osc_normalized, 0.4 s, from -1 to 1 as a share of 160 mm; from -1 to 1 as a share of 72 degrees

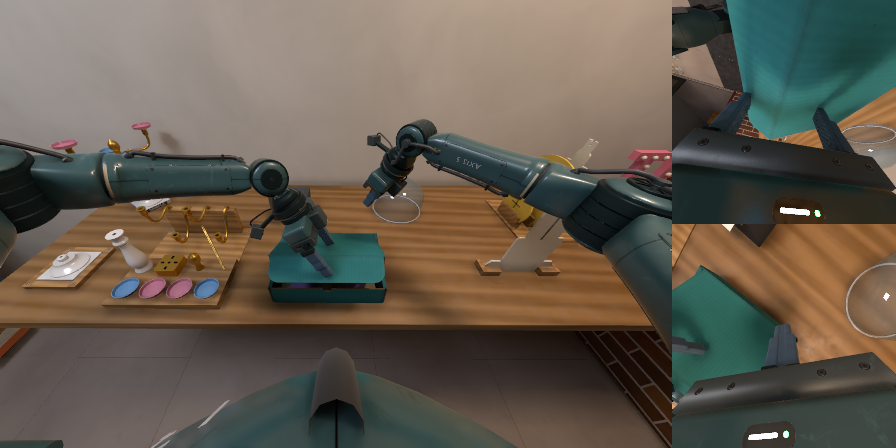R 607 -87 173, 27 33 -91, 76 -65 -1, 0. L 441 20 148, -9 -48 -87, 99 -2 -10, 87. Base. Head 0 41. Camera 113 0 525, 75 0 -66, 0 -100 0

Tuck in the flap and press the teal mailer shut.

[0.085, 0.454, -0.319, -0.007, -0.008, -0.002, 0.98, 0.000, 0.000, 0.000, 0.000, 0.000, 0.000, -0.59, 0.000, 0.000, 0.000, 0.000, 0.000]
